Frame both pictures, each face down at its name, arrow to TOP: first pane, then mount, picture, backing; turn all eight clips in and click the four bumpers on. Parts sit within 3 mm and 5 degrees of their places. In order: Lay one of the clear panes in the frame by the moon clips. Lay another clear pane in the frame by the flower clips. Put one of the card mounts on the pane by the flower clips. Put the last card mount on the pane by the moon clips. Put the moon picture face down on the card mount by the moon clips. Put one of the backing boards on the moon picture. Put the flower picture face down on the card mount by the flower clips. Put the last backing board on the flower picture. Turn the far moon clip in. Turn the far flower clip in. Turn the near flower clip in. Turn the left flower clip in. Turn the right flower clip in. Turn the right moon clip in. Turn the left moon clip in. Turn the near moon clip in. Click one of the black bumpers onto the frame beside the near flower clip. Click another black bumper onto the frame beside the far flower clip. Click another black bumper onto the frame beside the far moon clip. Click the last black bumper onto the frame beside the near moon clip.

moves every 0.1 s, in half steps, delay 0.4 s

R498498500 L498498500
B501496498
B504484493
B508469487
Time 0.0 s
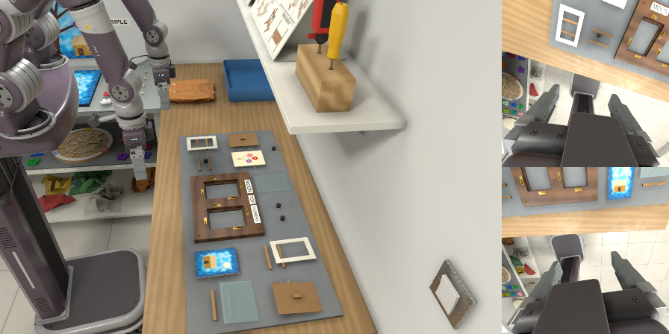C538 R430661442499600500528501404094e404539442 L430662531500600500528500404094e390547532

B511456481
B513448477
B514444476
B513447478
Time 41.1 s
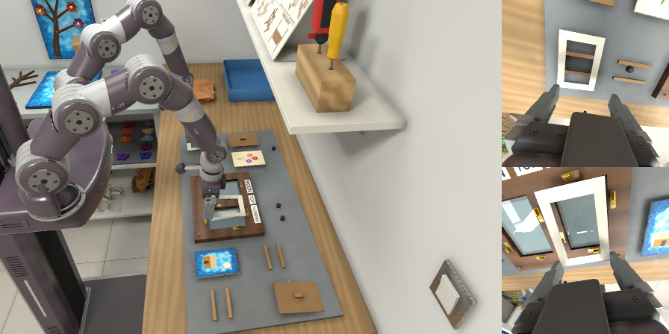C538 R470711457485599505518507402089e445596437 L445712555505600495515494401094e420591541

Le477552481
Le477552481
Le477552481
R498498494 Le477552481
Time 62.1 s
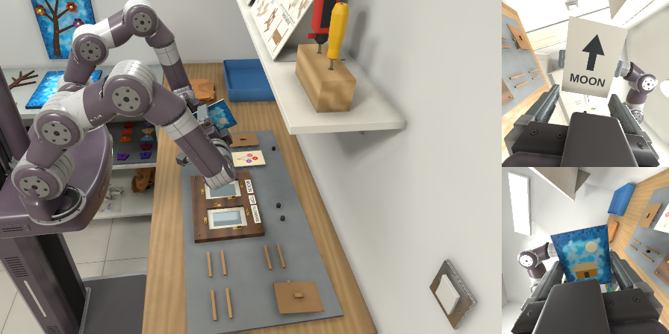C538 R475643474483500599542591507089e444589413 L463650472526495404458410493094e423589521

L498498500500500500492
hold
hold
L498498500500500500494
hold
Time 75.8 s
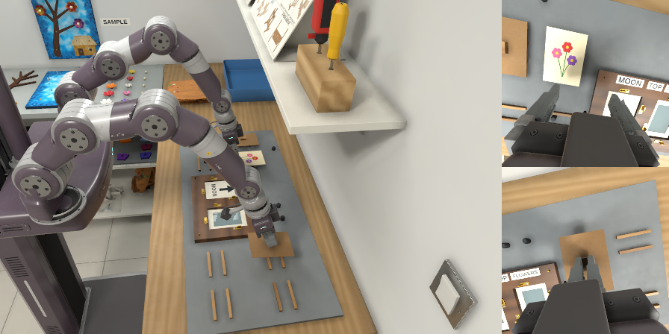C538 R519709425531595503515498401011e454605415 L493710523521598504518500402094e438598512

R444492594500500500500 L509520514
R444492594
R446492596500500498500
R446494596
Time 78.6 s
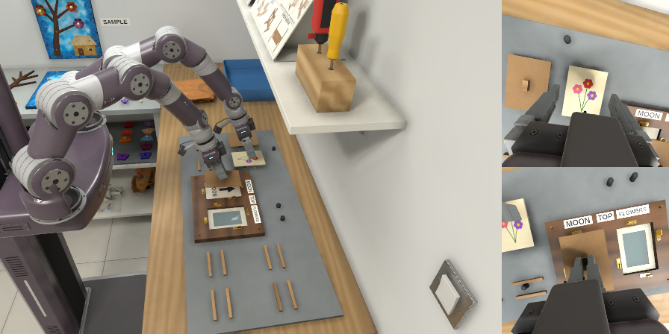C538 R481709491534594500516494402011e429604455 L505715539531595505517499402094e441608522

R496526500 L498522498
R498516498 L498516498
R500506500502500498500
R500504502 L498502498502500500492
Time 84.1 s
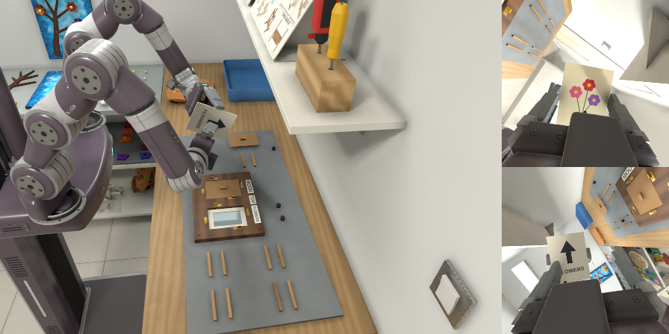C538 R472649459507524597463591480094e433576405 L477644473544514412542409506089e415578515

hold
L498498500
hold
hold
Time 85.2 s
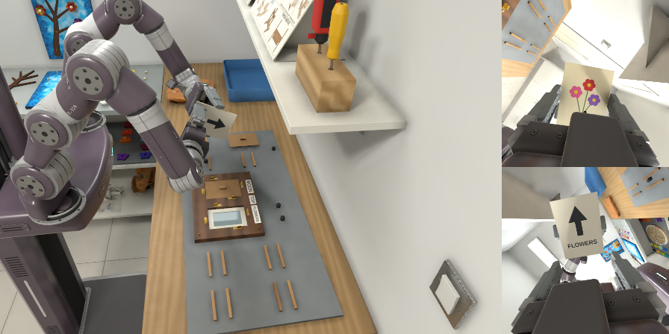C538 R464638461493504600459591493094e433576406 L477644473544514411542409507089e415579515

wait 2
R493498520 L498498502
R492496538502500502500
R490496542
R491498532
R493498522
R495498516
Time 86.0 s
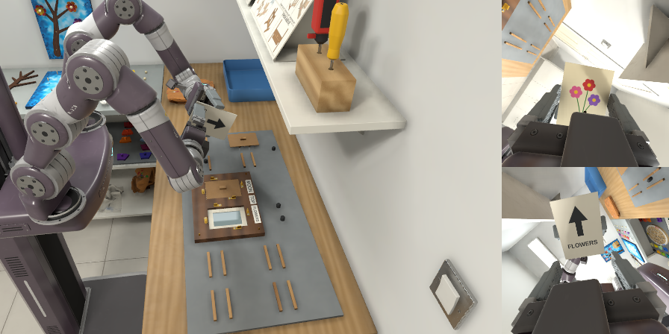C538 R464637463493504600459591493094e433576406 L477644473544514411542409507089e415579515

R496498510
hold
hold
R498498498500500500492
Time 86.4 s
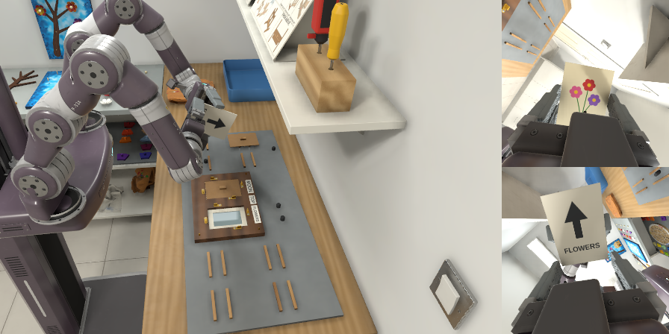C538 R463637471492504600458590494094e433576411 L477644473544514411542409507089e415579515

hold
R498498498500500500494
hold
hold
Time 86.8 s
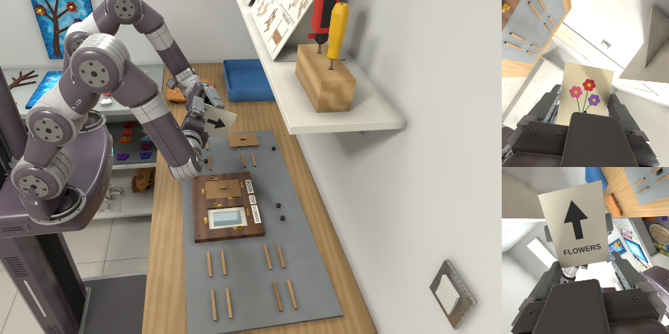C538 R462637472492504600458590494094e433576411 L477644473544514411542409507089e415579515

hold
L496498500498500500510
hold
L498500500
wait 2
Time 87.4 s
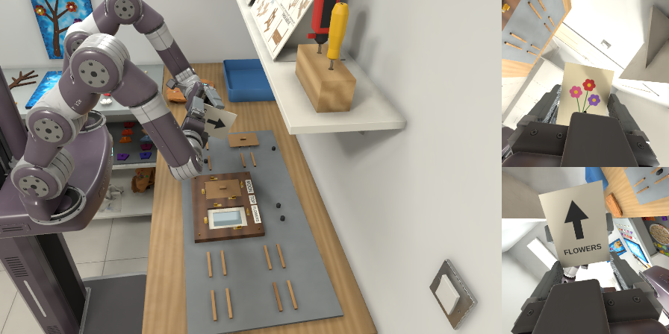C538 R463637472492503600458590494089e432576411 L477644473544514411542409507089e415579515

hold
R501502480498502498500 L489498520502500498460
R508512462494504496500 L484502543508498498460
R525538465482510491500 L498528548524490495460
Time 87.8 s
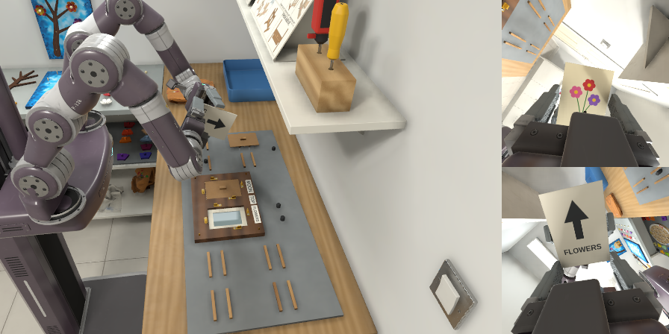C538 R463637471492504600458590494089e432576411 L477644473544513411542409507094e415579515

R541564478467518483500 L520556545540484492478
R557582480457526480500 L534572551552482490500
R563586471451528476500 L535576561558482490500
R564584459449528476500 L531572569560482489500
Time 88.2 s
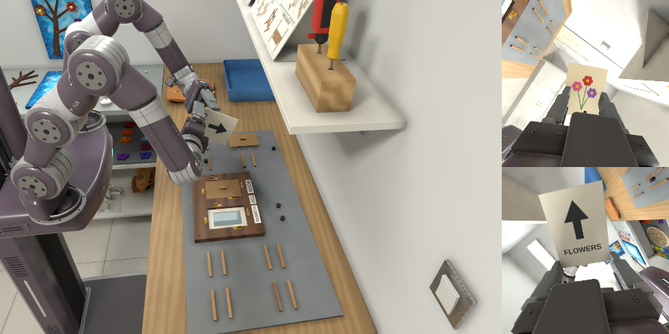C538 R465641466496510599460591490089e433576408 L476647480547519414540408502039e413578518

R564578447447528476500 L527566577562482491500
R563570435447528476500 L526560587562482493500
R561564427447526476500 L524554595562484493500
R557558424445524478500 L524546603564484495500
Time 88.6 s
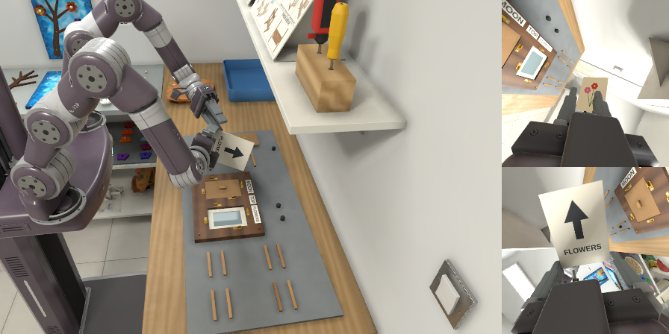C538 R478659460517539590471590466089e433576408 L483662492559544433534411471032e413579518

R553550422445522478500 L523538611564484497500
R547544428443518480500 L519532619564484501500
R537542436441514482500 L515526625562484503500
R526538449441510484500 L511520626560484507500
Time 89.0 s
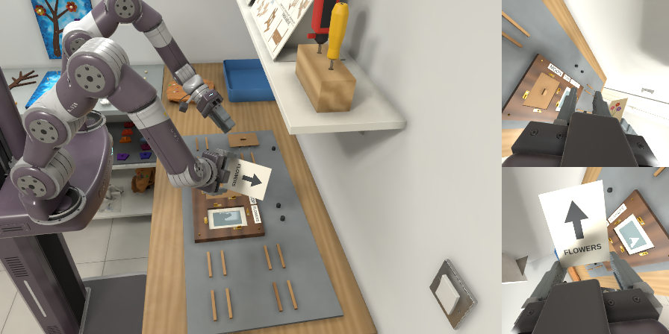C538 R490672448538562569476579443089e433576408 L488673509567562460534426442032e413579519

R514532461443506488500 L505518622557486512500
R497528480456500500500 L494518592541490516500
R482524497470494507500 L484520559525496521500
R478522505478492511500 L484522541517498521500
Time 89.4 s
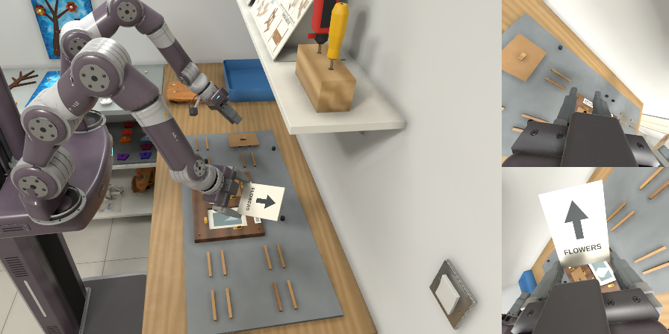C538 R499682433553577536477553419089e433577410 L493680534569572497542457420032e413582520

R480522507480494511500 L485522535513500521500
R478522507483494513500 L485520533511500520500
R474518511488492510500e470532507 L489516522507502516500
R475514513494492510500 L493514512503502514500
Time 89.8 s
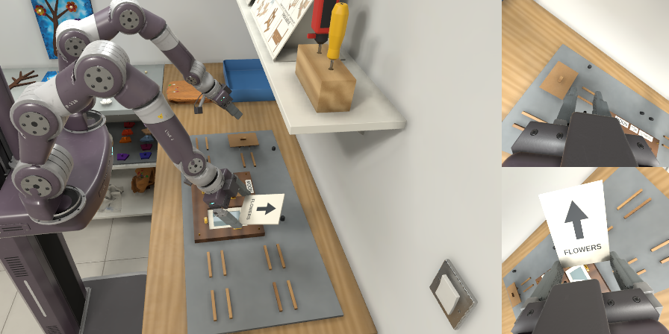C538 R499688430553584514479528406089e431581416 L491685551559578519549484414032e414588521

R477512517496494510500 L496512508499504512500
R479514517496494510500 L498512508499504512500
R481512517496492510500 L492516506499504512500
R479512515498492510500 L490512506498504510500
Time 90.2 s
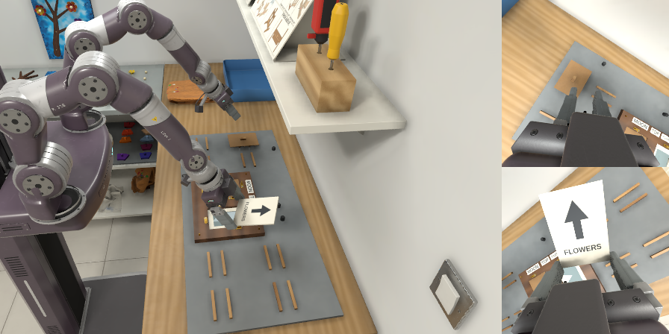C538 R494692432545589507483517403089e425587418 L489689557549584524549496413032e418588524

R477510515498494510500 L492512506498506510500
R479510515496494510500 L494512504499506512500
R481510517496494510500 L496512504499506512500
R471516525495488514500 L499520512497510516500
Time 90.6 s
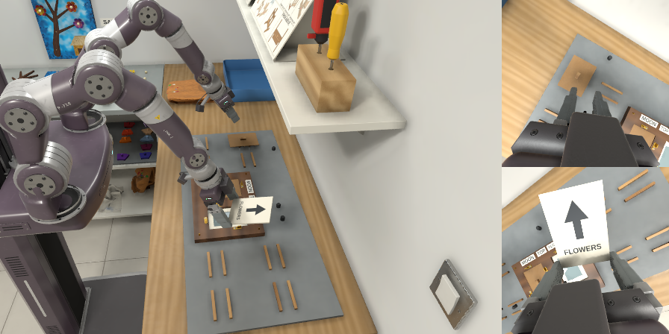C538 R490695436537592507487513402089e427587420 L488693558541588522547500412032e425587527

R446530546489476526500 L507538528491520530500
R427540565483468535500 L524552539486530537500
R431538567479468535500 L548550548485534529500
R448536554481472529500 L554544544489528516500
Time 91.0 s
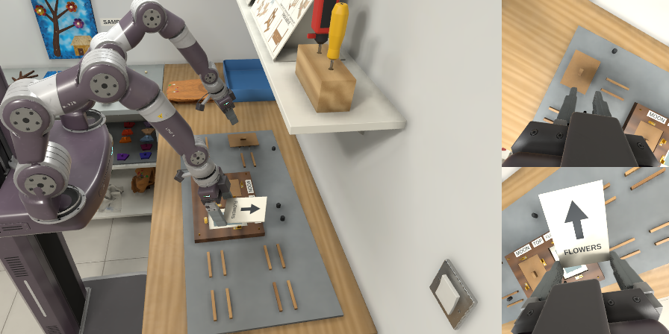C538 R485698440528596506492509401089e429588423 L487697560533593518542503409032e428590530

R469540529489482516500 L535540527496516506500
R486536509496492506500 L514534507500506500500
R494522498 L504518498502502498500
L500506498
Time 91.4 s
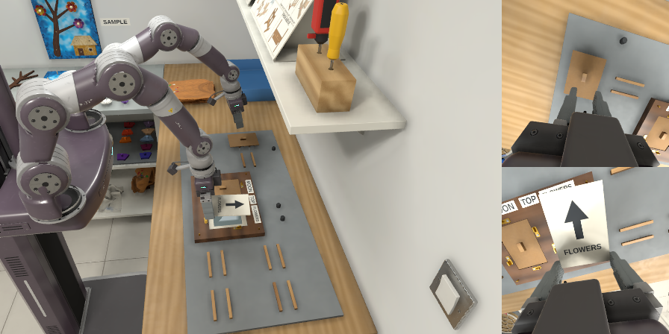C538 R472706453505600496513495401089e432593435 L496707570514599503521500402032e437611539

R498500500
hold
hold
hold
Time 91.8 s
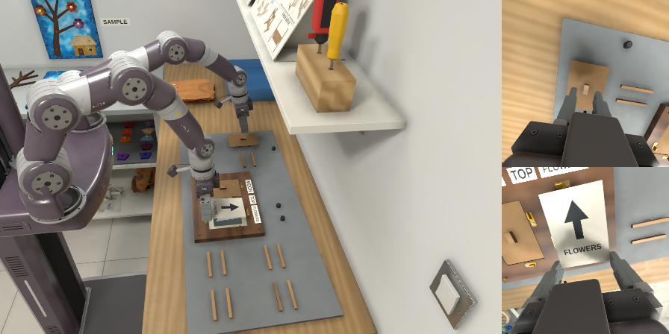C538 R470712454502600494517494402089e435597437 L498713571514599503518500402032e439618540

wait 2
R500498496 L498496496
hold
R498498496 L498496496
hold
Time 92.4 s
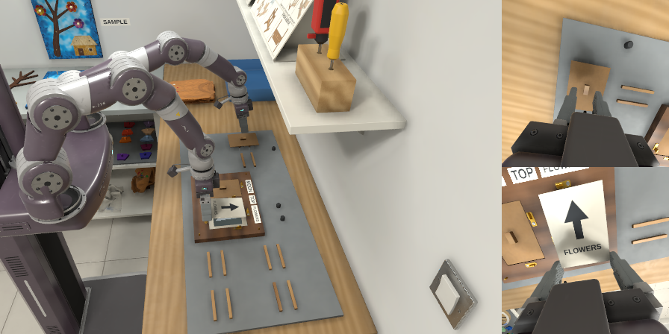C538 R470712454502600494517494402089e435597437 L498713571514599503518500402032e439618540

hold
hold
hold
hold
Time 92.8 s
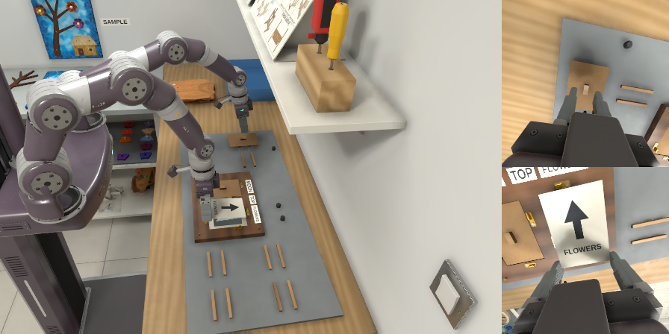C538 R470712454502600494517494402089e435597437 L498713571514599503518500402032e438618540

R502518498500500502500 L496518496
R504538500 L494538494
R504540502 L494544494
R502528504500500500500 L496536494
R498516504 L496524496
R498510504 L496516496
R500508502502500500500 L498508498
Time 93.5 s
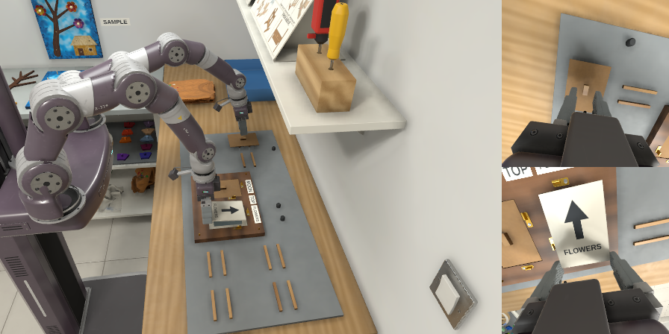C538 R471717454501600494517494402089e438602439 L497718570514599503518500402032e439622541

R502508502504500500500 L500502498500500500475
R502506498506500502500
R504506498508500502500 L498496498
hold
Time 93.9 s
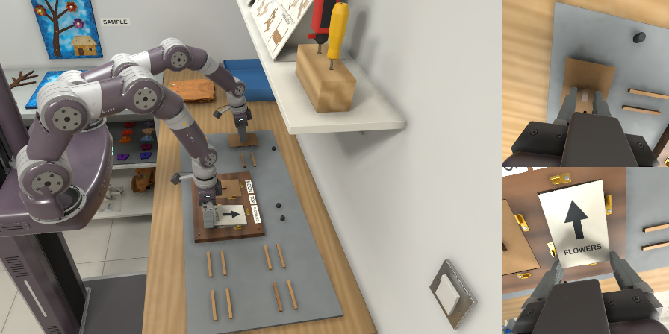C538 R471721455501600494517494402089e439605440 L497723570514599503518500402032e440625541

R500500496502500500510
hold
R498498498
hold
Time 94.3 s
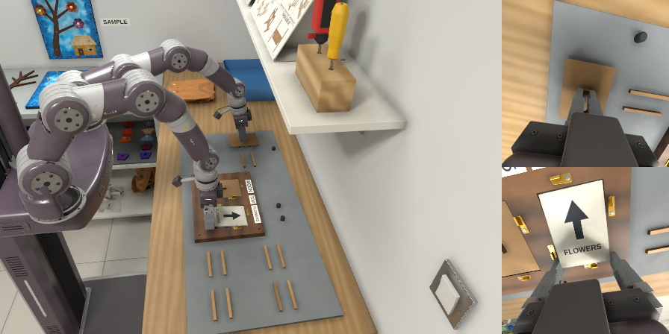C538 R472723456500600498517498401089e440606439 L497724570514599503518500402011e440625541

hold
hold
hold
hold
R502472492500500500460 L498470492
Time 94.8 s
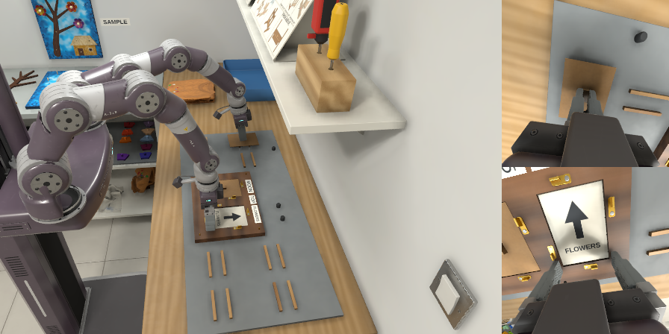C538 R472723455500600498517498401094e440605438 L497724570514599503518500402011e440625541

R509446480500500500460 L497446482
R522436451502500498460 L494446446
R537442424502502496460 L488462408498502502500
R546448408 L487472388496502504500
R550454404500500496500 L487476384
R552462402500500496500 L487480384496500502500
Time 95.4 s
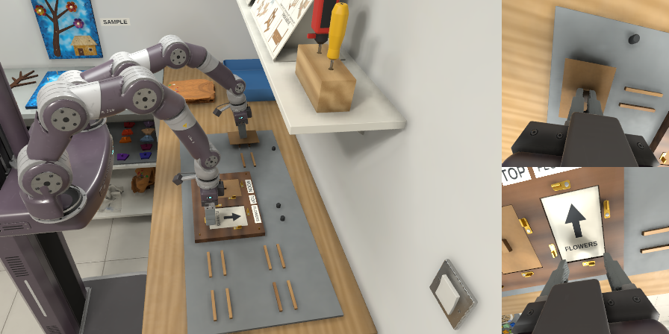C538 R474716453500600499517499401054e439599434 L497717567514599503518500402011e439616538

R550470400500500496500 L485480385496500502500
R552480400500500496500 L487482384496500502500
R550492404500500496500 L487484384496500504500
R537512426500500496500 L487486384
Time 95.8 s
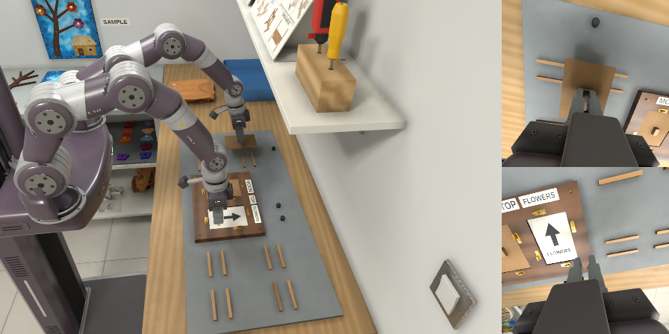C538 R482706437502600500517500401015e439594424 L495712548513599502517500401011e440607528

R522528455 L487486384496500502500
R509522482 L485490387496500502500
L485490387496502502500
L487492384496502502500
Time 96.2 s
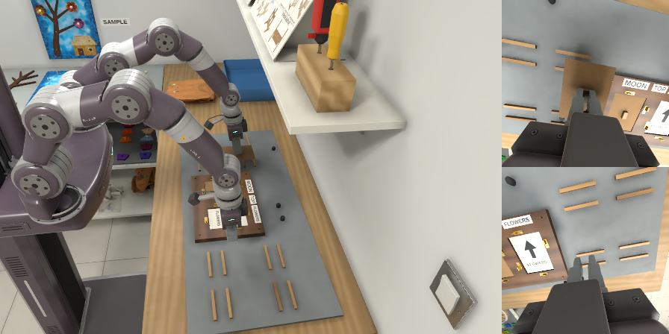C538 R495702415505600502517501401015e444596411 L492708521511599500517498402011e439599511

L487492384496500502500
L487496384496500502500
L489498384496500502500
L487500384496500502500
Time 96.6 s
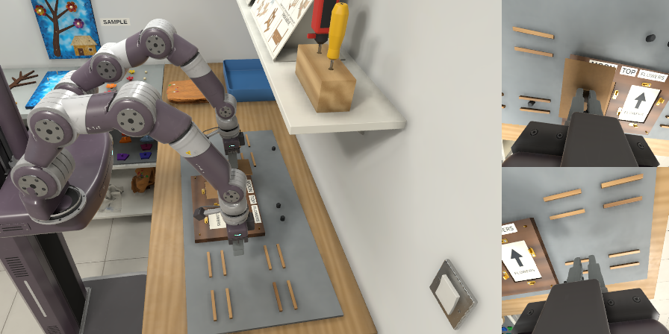C538 R497706411506600502517501401015e445598410 L490707499510599499517497401011e438597501

L487500390496502502500
L491512420
L494524452
L497520480
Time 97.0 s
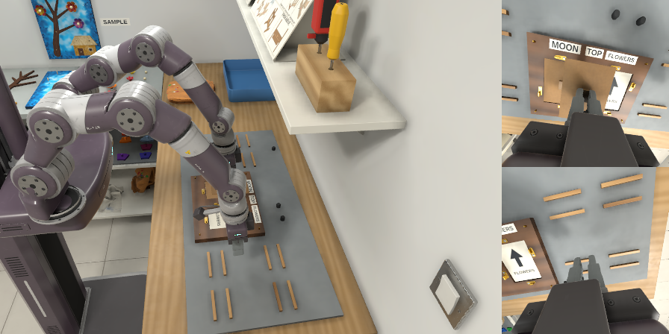C538 R497706411506600501517500401015e445598410 L488706475508600497517496402011e436598487

L500508494
L498500500498500500500
hold
hold
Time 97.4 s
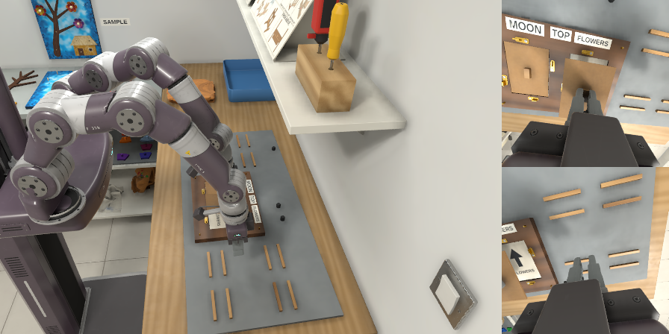C538 R497706411506600502517500401015e445598410 L486709458507600496516495401011e436602478

hold
hold
hold
R498498504 L498500504
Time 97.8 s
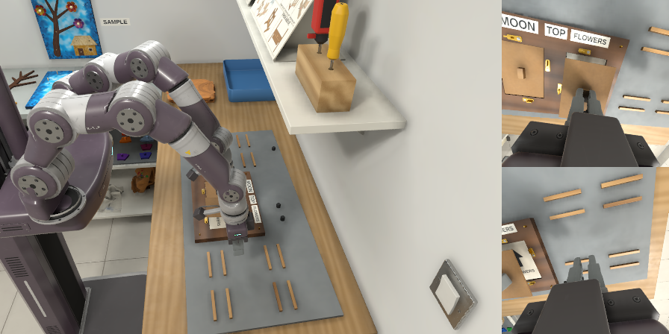C538 R497706411506600502517500401015e445598410 L486710457507600495516494401011e436603477

hold
R498496504
hold
R496498502 L498498502
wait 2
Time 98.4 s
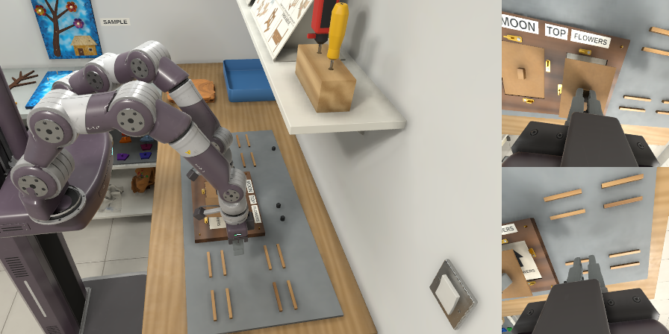C538 R497706411506600501517500401015e445598410 L487710457507600495516494401011e437603477

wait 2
L500520502500498500500
L502540504
L502546504
L502536504502500498500
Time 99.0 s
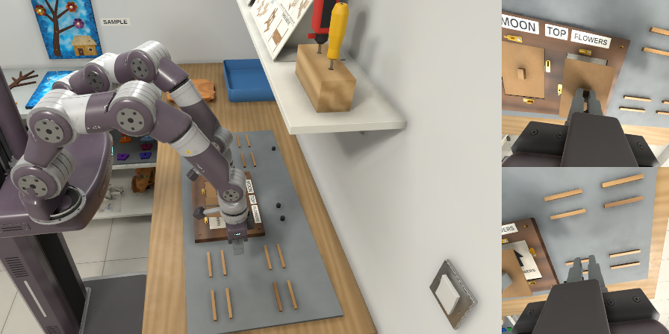C538 R497706412506600501517500401015e445598410 L487710457507600495516494401011e437603477

L500524504
L500512504
L500506504502498498500
L502504506504498496500
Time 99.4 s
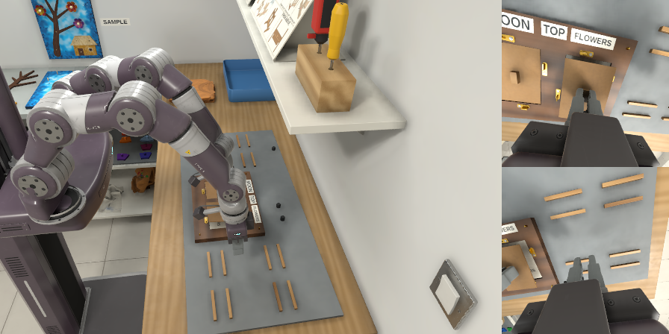C538 R497706412506600501517500401015e445598410 L487717458507600495517494402011e439608477

L500504504506500494500
L498504502506500494500
L498504502508500494500
L498504500508500494500
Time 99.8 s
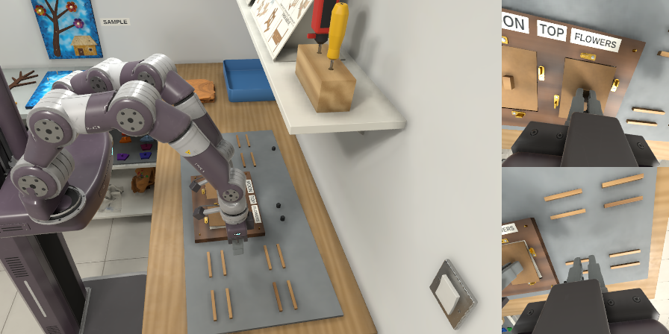C538 R497706412506600501517500401015e445598410 L488721458508600497518496402011e440611476

L498502500504500496500
L498500502500500498513
L498500502
hold
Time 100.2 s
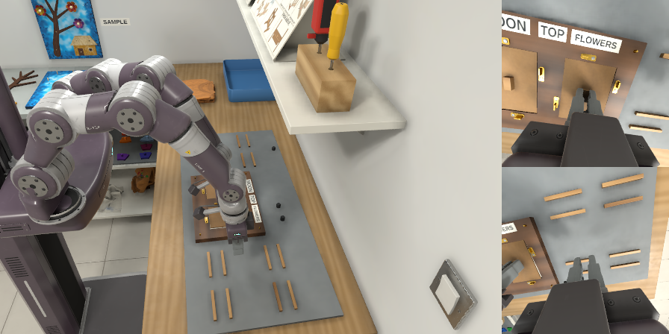C538 R497706412506600501517500401015e445598410 L488722459513599502517500402011e439612474

hold
hold
hold
hold
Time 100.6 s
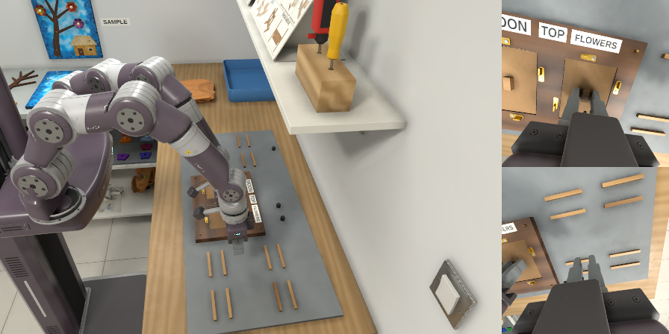C538 R497706412506600501517500401015e445598410 L488723459514599503517500402024e439612474

hold
L494474508500500500508
R498498506500502498500 L491452522
R497500534500516500500 L482448555500500502500
R497506566502534500500 L474458585500500504500
R500510592502546502500 L468466601500500504500
R500512606504554502500 L466468606498500506500
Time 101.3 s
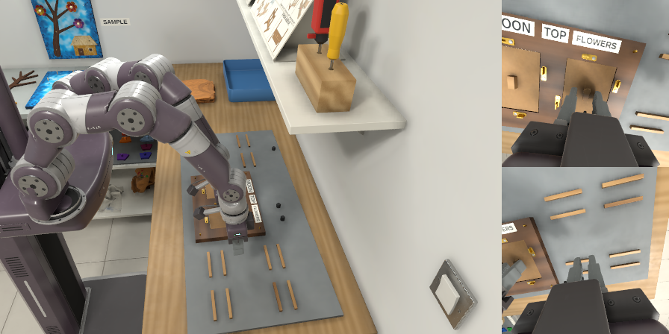C538 R497706412506600502516500401015e445598410 L488718460514599503518500402032e438607475

R499512612504556500500 L466472606
R499512612504558500500 L466472606500500506500
R497512614506558502500 L464474606
R499512614506558502500 L465478608500500506500
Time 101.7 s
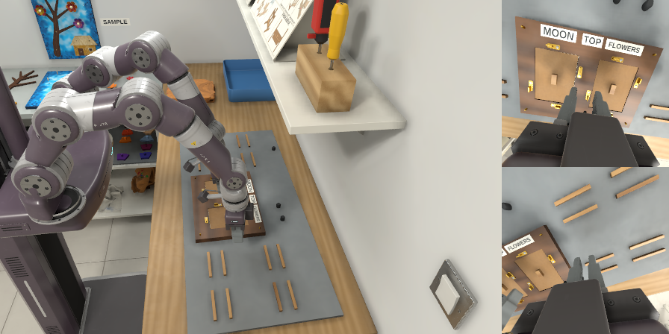C538 R497708426505600501491501400015e446599417 L483711477512599502517500402032e436599484

R499514614506558500500 L466482608500500506500
R501514614506560500500 L466482608500500506500
R499514614506560500500 L466484608502500506500
R499512612506558500500 L465488608502500506500
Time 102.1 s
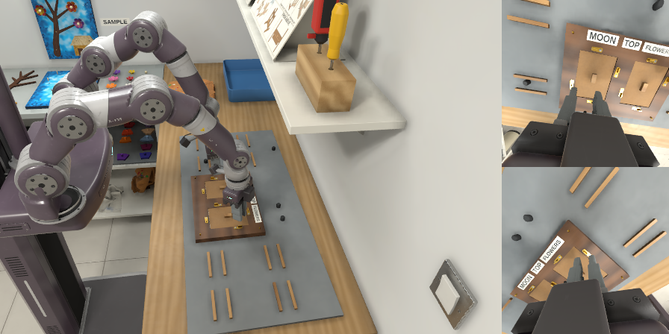C538 R496711450504600500451502413015e447604430 L476706499509600501517500401032e433591498

R501512610506556500500 L465492608500500506500
R501512608508556500500 L466494608
R500510596506550498500 L468496605500500504500
R499508576506540498500 L468500599502500506500
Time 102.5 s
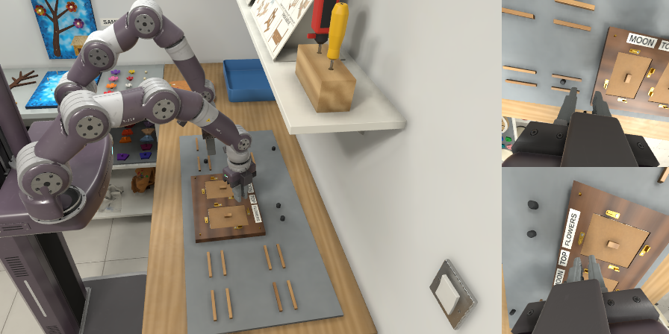C538 R496714473504600501419503442015e448612443 L469703521505600501517500401032e429587512

R500504542504524500500 L475512573
R501500514 L486522541502500502500
L493518516
R498498496 L496508504
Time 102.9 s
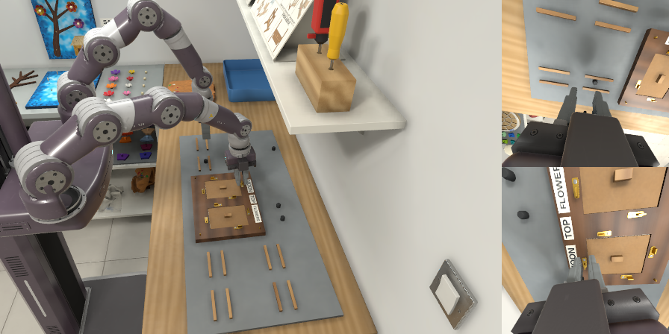C538 R496717495504600502403505476015e447624455 L462702544502600499517499401032e425587525

hold
hold
hold
hold
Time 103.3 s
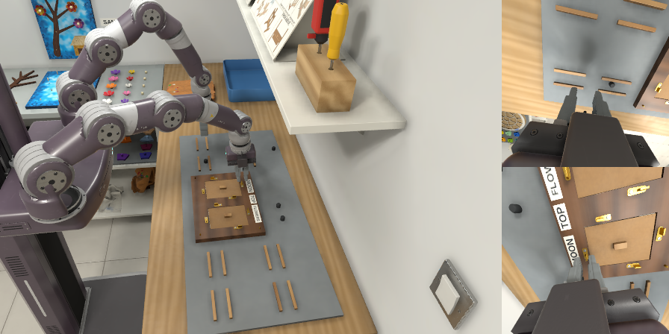C538 R497718498504600503402505483015e447628458 L459706552500600500517500401032e425590532

hold
R500498496 L500498496
R500498494 L500498494
hold
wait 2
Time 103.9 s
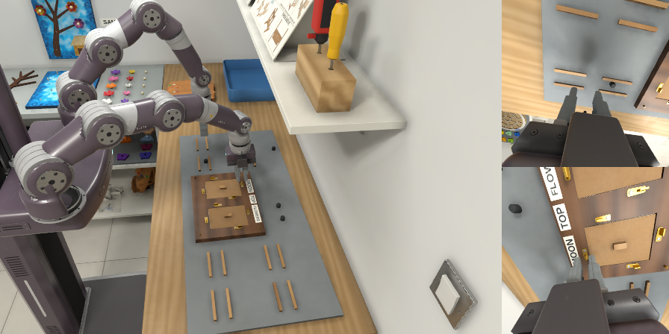C538 R496718498504600503402505483015e447628458 L459706552500600500517500401032e425590532

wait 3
R498510502500498500500
R496522506500498502500e506522508 Le502502498
R496524504500498502500
R498516500502498500485
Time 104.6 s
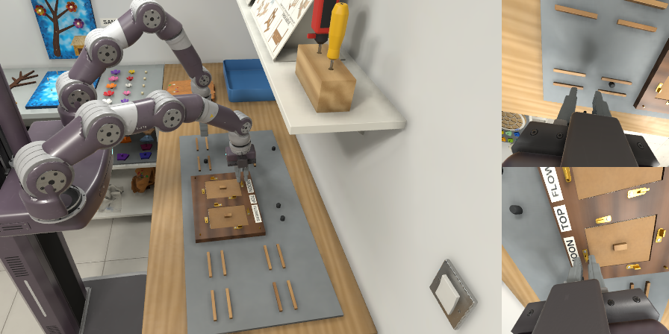C538 R497718498504600503402505483015e447627457 L460706551500600500517500401032e425590532

R498508498
R498502496500500500500
hold
R498502496500498500500
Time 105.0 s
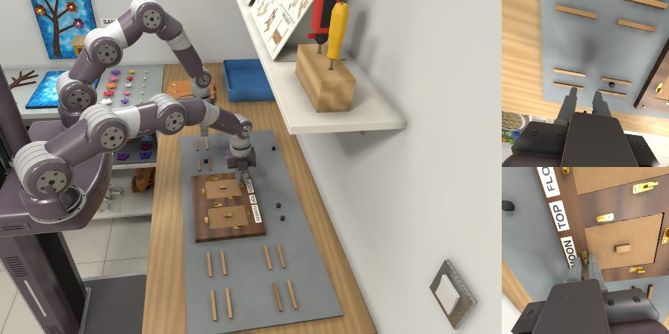C538 R496722499503600503402504482003e448631459 L460706552500600500517500401032e425590532

R496504496500488500500
R494508496500472498500
R490508494498436498500
R486508491496402498500
